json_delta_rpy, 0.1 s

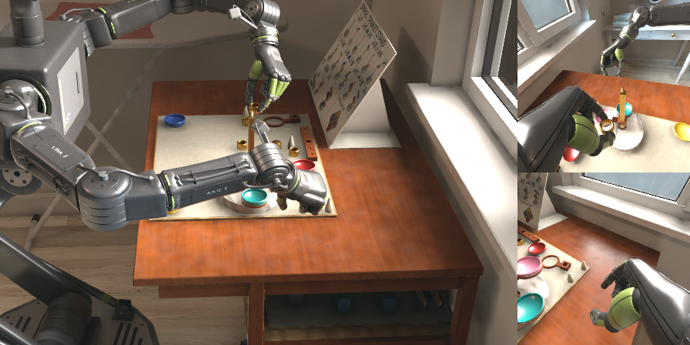R 606 -173 108, -18 44 -88, 92 38 0, 24, tips 15 20 124, 16 74 125, 6 43 73, -10 40 65, -21 39 59. L 501 74 210, -34 -33 -88, -71 71 1, 11, tips 15 -28 124, 15 -64 125, 6 -44 67, -10 -40 59, -21 -40 53. Base. Camera 608 -1558 982, -5 86 -50, 100 7 2

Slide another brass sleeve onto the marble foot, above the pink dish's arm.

{"right": {"grip": 0.20, "thumb": {"thumb_x": 0.3, "thumb_y": 6.1, "thumb_z": -0.4}, "index": {"index_x": 0.5, "index_y": -6.7, "index_z": -1.5}, "middle": {"middle_x": 1.0, "middle_y": 0.0, "middle_z": -1.6}, "ring": {"ring_x": 0.0, "ring_y": 0.8, "ring_z": -2.1}}, "left": {"position": {"x": -1.2, "y": -20.3, "z": 15.3}, "grip": 0.00, "middle": {"middle_x": 0.0, "middle_y": 0.0, "middle_z": -1.4}, "little": {"little_x": -0.5, "little_y": -1.4, "little_z": -1.0}}}
